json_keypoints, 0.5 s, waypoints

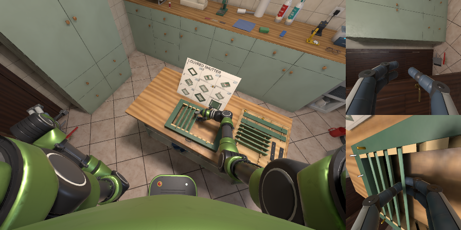R 589 -169 37, 24 49 -84, -39 -74 -54, 0, tips 0 -8 144, 12 9 146, -12 9 146. L 391 590 422, 64 72 -26, -20 -17 -96, 20, tips 0 19 146, 12 -18 147, -12 -18 147. Base. Camera 100 2 931, 49 1 -87, 2 -100 0
{"right": {"points": [560.1, -227.0, 137.7, 593.2, -161.0, 42.5, 585.2, -176.1, 31.4], "thumb": [0.0, -8.2, 144.1], "index": [11.5, 9.1, 145.9], "middle": [-11.5, 9.3, 146.2]}, "left": {"points": [314.0, 503.1, 453.2, 387.0, 586.2, 402.7, 395.2, 592.9, 441.3], "thumb": [0.0, 18.9, 145.7], "index": [11.5, -18.3, 147.1], "middle": [-11.5, -18.3, 147.1]}, "base": [0.0, 0.0, 0.000]}

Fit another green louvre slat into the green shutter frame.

{"right": {"points": [560.0, -227.1, 137.9, 594.3, -158.9, 44.3, 584.0, -178.4, 30.1], "thumb": [0.0, -10.6, 144.2], "index": [11.5, 12.8, 146.1], "middle": [-11.5, 13.0, 146.5]}, "left": {"points": [314.0, 503.0, 453.2, 387.0, 586.2, 402.7, 395.2, 592.8, 441.3], "thumb": [0.0, 18.8, 145.7], "index": [11.5, -18.2, 147.1], "middle": [-11.5, -18.2, 147.1]}}
